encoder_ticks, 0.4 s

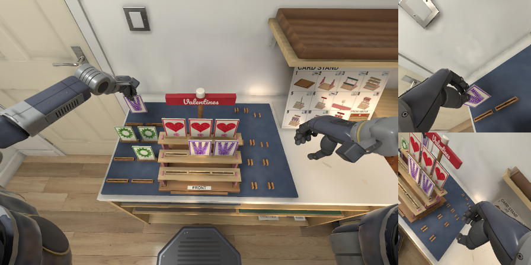R joints 92 56 -58 133 75 -98 7, 340 -291 281, -1 0 -100, 96 29 -1, 32, tips 15 23 124, 21 70 126, 4 70 125, -12 71 122, -27 73 109. L joints 52 80 -93 77 57 -47 36, 645 284 181, 11 -1 -99, -99 2 -11, 0, tips 15 -41 124, 24 -54 125, 6 -53 125, -10 -43 56, -22 -42 51. Torso joints 631. Base. Head 0 54. Camera 106 0 682, 58 0 -81, 0 -100 0
3092,2687,1392,3558,2902,929,2133,32,15,23,124,21,70,126,4,70,125,-12,71,122,-27,73,109,2635,2956,989,2928,2695,1519,2458,0,15,-41,124,24,-54,125,6,-53,125,-10,-43,56,-22,-42,51,631,0,0,2048,2048,2668

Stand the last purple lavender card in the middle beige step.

3091,2688,1392,3557,2901,929,2134,32,15,23,124,21,70,126,4,71,125,-12,71,122,-27,73,109,2744,3012,1014,3200,2673,1406,2582,0,17,-61,116,22,-46,121,5,-42,120,-10,-42,56,-21,-41,51,631,0,0,2048,2049,2667
